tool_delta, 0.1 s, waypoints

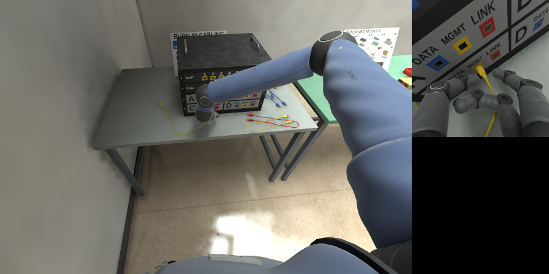R 6 699 793, 7 63 78, 83 40 -39, 0, tips 0 -13 168, 15 35 178, -15 -25 119. Base. Head -7 49. Camera 1564, 0 76 65, 100 0 0

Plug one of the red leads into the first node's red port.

R499504464501499500500t500500500i500500500m500500500 B500500500
